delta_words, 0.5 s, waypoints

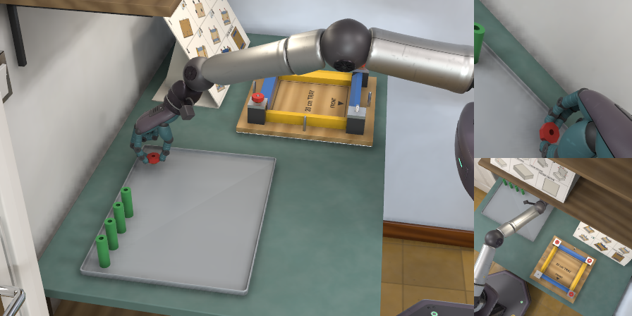R -192 919 1336, 0 100 0, -100 0 -4, 23, tips 15 28 124, 24 65 125, 6 66 125, -10 40 63, -21 39 57. Base. Camera 1755, 0 57 82, 100 0 0

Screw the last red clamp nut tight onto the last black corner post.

R right 37 up 106 away 27 close 15t502522493i499489497m500487495r500500496l500501496 B500500500
